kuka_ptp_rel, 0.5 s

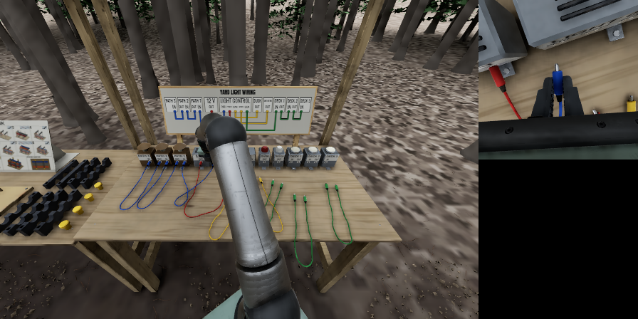R joints 12 42 1 82 -13 45 43, 670 -161 70, 17 -19 -97, -73 -69 0, 11. Torso joints 482. Head -33 39. Camera 4 104 665, 65 -42 -63, -54 -84 0

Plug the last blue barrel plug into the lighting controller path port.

PTP_REL {A1 6.10, A2 1.20, A3 5.15, A4 1.27, A5 -0.85, A6 -4.03, A7 -13.68}
GRIP(0.4)
